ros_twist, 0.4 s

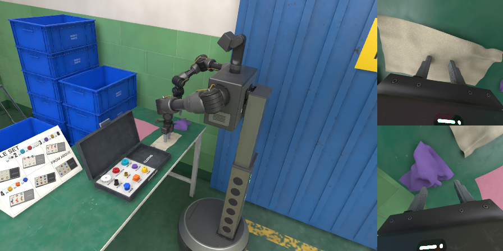R 527 -274 903, 0 0 -100, 43 90 0, 66. L 479 -48 814, 0 0 -100, -3 -100 0, 43. Base. Camera -281 1333 1845, 34 -80 -50, -90 -44 8

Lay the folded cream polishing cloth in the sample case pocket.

right_twist: {linear: {x: -0.001, y: 0.000, z: 0.001}, angular: {x: 0.00, y: 0.00, z: 0.00}}
right_gripper: {position: 0.066}
left_twist: {linear: {x: -0.001, y: 0.001, z: -0.002}, angular: {x: 0.00, y: 0.00, z: 0.00}}
left_gripper: {position: 0.043}
cmd_vel: {linear: {x: 0.000, y: 0.000}, angular: {z: 0.000}}
